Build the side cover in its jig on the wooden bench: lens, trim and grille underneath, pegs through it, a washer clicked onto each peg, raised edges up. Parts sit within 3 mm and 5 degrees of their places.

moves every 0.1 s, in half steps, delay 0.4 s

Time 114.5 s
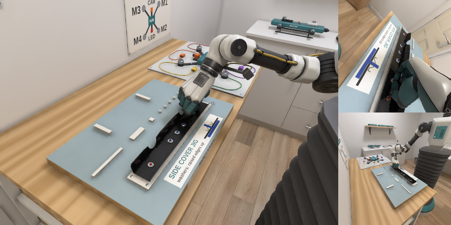C538 R522606387483598512439499421000t518537603i519554604m507544571r490540563l479539557e619567387

hold
R504528501m500500498l500500498
R502514501t500502502i499500503m500500501r500500501l501500500
R502498501t500498503i499504504m500500502r500500502l500500503
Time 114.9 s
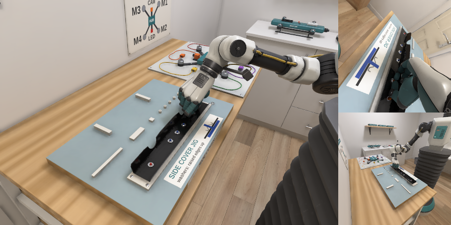C538 R522606387483598512439499421000t518537602i520555603m507544568r490540560l479539554e619567387

R502492500t500495504i499507505m500500507r500501505
R502488500t500494503i499507504r500500504
R501482498t500495502i499506503m500500505r500500504l500500502
R502476500502496500500t500498501i499504502
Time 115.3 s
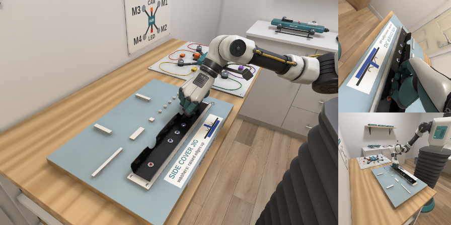C538 R522606388484598512439500421000t518538603i519555604m507544567r491540560l479539554e619567388

R515476509500486500500i499501500r500500502l500500502
R528480522500472500500i500499499
R542488535500458498500l500500502
R542492537499450496500
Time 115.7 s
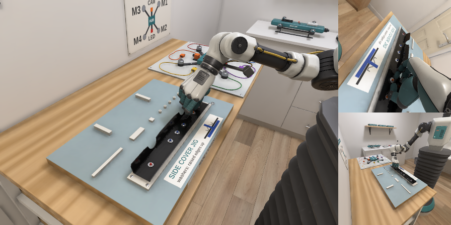C538 R523603388484598512440500420006t518532607i518563609m507543574r491540565l478539557e620565390

R542496535497446497500
R539498534498444499500
R542502535500442498500
R542506535499446496500
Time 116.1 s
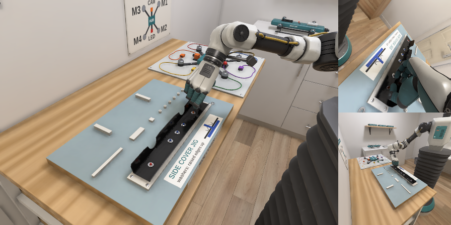C538 R530601394483598508462501408006t518532607i518562608m507543574r491540566l478539559e622553402

R539512534499454496500
R531518527500466498500
R520512516501482498500
hold
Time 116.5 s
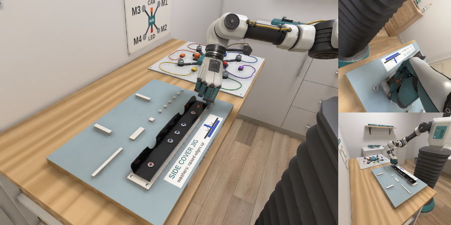C538 R538601401483598500499500400006t518532607i518562608m507543574r491540566l478539560e619549406

hold
R499498496500500500500
hold
hold
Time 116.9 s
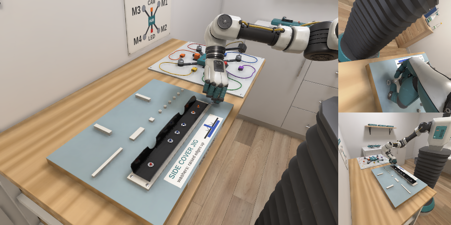C538 R542604405484599497515500401006t518532607i518562608m507543574r491540566l478539560e617550406

R500510500
R500520502
R500524500
R500518498
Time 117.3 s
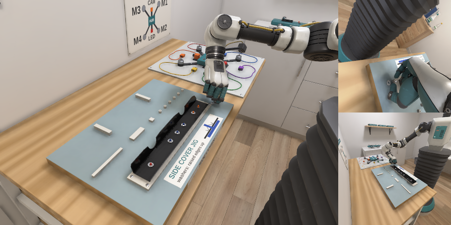C538 R542604405484599497515499401006t518532607i518562608m507543574r491540566l478539560e617550405

hold
R501500498
hold
hold
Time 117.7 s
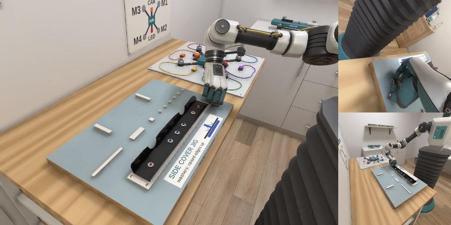C538 R542609405484599497515499401006t518532607i518562608m507543574r491540566l478539560e616554403

hold
Rt500505499i501495500
R500498498
Rt500504500i500495500
Rt500498500i500499500
Rt500501498i500497498m500500499r499500499l501500499
Rt501503497i501496497m500500497r500500497l501500497
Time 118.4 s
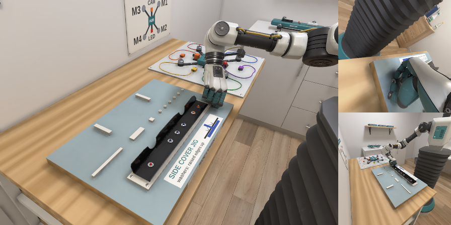C538 R542609405484599497515500401002t518534606i519559608m507543574r491540566l478539560e616554403

Rt501505497i501495497r500500497
Rm500500497r500500497l501500497
R497486497500502500500t501506498i501494498m500500497r500500497
R492466494500508500500m500500497r500500497l500500498
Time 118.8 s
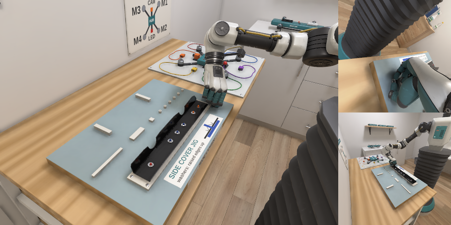C538 R542609405484599497515500401002t517534606i518558607m507543573r490540565l479539559e616554403

R483456488502520500500t501506497m500500497r500500497l500500498
R473464484502540500500
R468478479500552500500m500500497r500501497l500501498
R466486478500558500500
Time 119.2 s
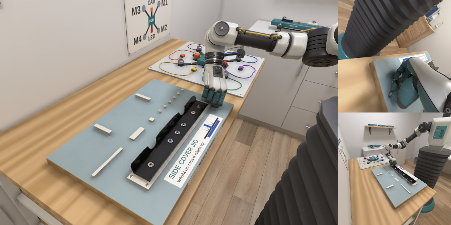C538 R542608405484599497514499401002t517534606i519557608m507544569r490540561l479539555e617552404

R466492478500558500500m500500497l500501498
R466494478500558502500m500501498r499501499
R464496480500556502500
R462498478500550502500
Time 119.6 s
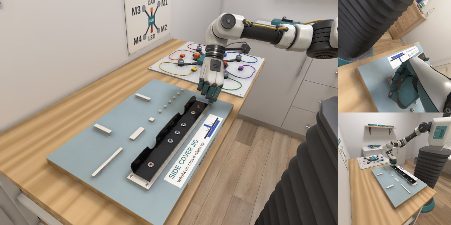C538 R537602402485599502486500401002t517534606i519557608m507544566r491540558l479540553e621548407

R469500481500536500500m500501499r500502499l500501499
R483498488500518500500
hold
hold
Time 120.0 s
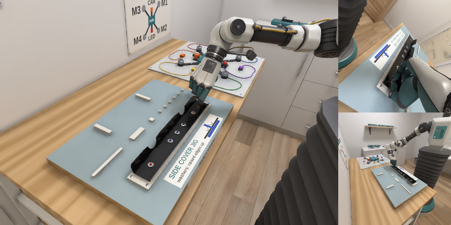C538 R530601399487599508450500414002t517534606i519557608m507545563r490541557l478541551e624551404

hold
hold
R500498498
hold
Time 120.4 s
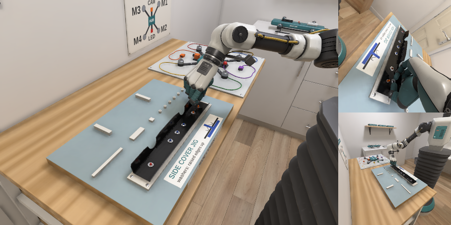C538 R527601397488599510440500420003t517534606i519557608m507545563r490543556l478542551e624554401

R500500498
hold
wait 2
R500504492
R503512487500502500500
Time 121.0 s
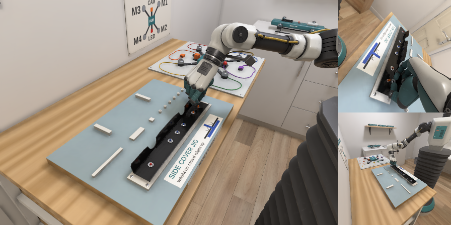C538 R527602397488599510440500420003t517534606i519557608m507545563r490543556l478542551e624554401

R503514487
R501510494
R500508498
R500506498
Rt501507497i501494496
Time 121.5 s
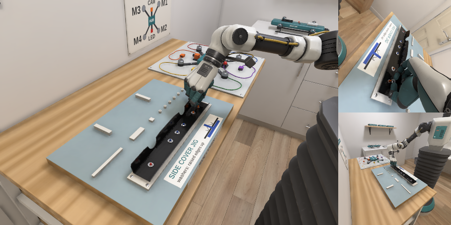C538 R527604396488599509439500421003t517534606i519557608m507545563r490543556l478542551e624556399

hold
hold
Rt500503499i500497499
R500498498t500500499i500500501
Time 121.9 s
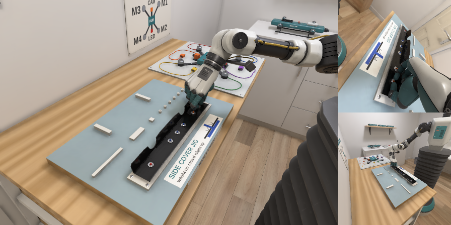C538 R528605396487599510439500421002t518534606i519557608m507545563r490543556l478542551e624557399

R498494500503500503500t500498500i500502500
R499490504506500507500
Rt500499501i500503500m500499502r500499502l500499501
Rm500498506r500498504l500498504
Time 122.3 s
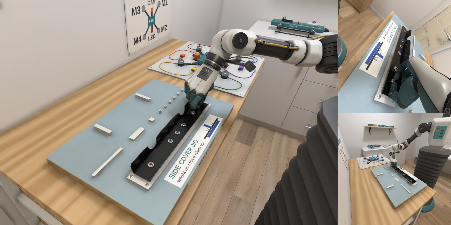C538 R528605395488599510439500421002t518534606i519557607m507545563r490543556l478542551e624557399

Rt500501500m500498507r500499503l501498506
Rm500499507r500499506l500500504
Rm499500505l501500502
Rt500501499i500499499m499501504r500499505l501499504
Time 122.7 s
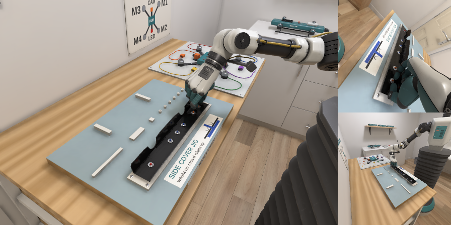C538 R527604396485598512439500421005t518532607i518560608m507545564r490542557l478541551e626555400

Rt500504498i500497498m500501501r500500502l501499502
Rt500501500i500499500m500500501r500500502l500500502
Rt500502499i500498499m500500499r499500500l500501500
Rt500504499i500496499m500500497r500500497l500500498
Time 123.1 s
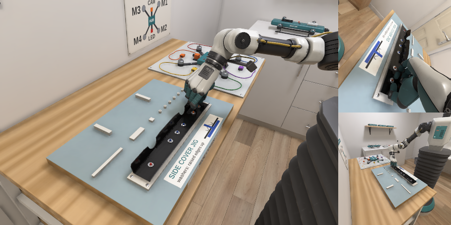C538 R527604396485598512439500421004t518533606i518560608m506543572r490541563l478540557e626555400

Rt501505498i501495498m500500497l501500497
Rt500500501i500500501m500500502r500500502l500500501
Rt500499501i500501501r500500503l500500502
Rt499496502i499502502m500500503l500500503
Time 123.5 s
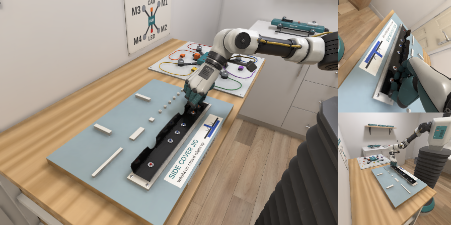C538 R527604396485598512439500421000t518536605i519557606m506544572r490540565l478540558e626555400

R500498498t499500500i500498500m500500501l501500501
Rt500500501i500500501
R500500498
R500502498
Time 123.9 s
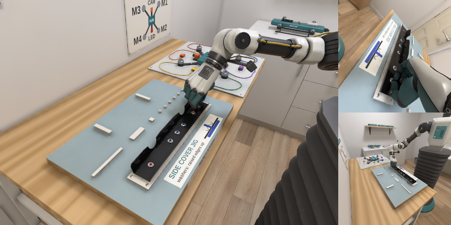C538 R527604396485598512439500421000t518536606i519557608m506543574r490540566l479539559e626555400

R500506498
R500512498
R500520498
R500528498t500501500i499501501
R500534498t501500500
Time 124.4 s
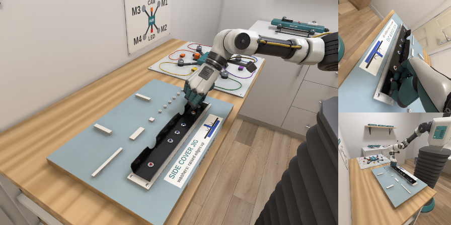C538 R527605396484598512439500421000t518537607i519556608m506543574r490540566l479539560e626556399

R502536500t501503500i500499501m500500499r500500499l500500499
R502534500500500498500t501504500i500498501m500500497r500500497l500500498
Rl500500497
Rm500500497r500500497
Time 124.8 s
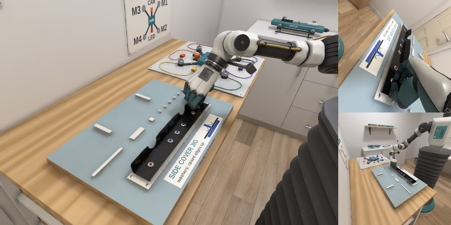C538 R527606396483598512439500420000t517535604i519556605m506543574r490540566l479539560e625557398

Rm500500497r500500497l500500498
R501530498i500497503
R501516498t500497506i499504507m499500500r500501500
R501502498t498485510i497517511m500500502r500500502l500500502
R501496498t497476511i496526511m500500505r500500504
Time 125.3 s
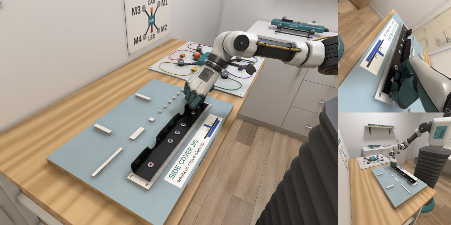C538 R527606396483598512440500420000t517536603i519557604m506543570r490540562l479539556e625557398

R502492500t497477508i496529510m500500505r500500504
R502490500t497478505i497524505r500500502l500500502
R502484500t498483502i498518503r500500501
R501464496t499488500i499511501
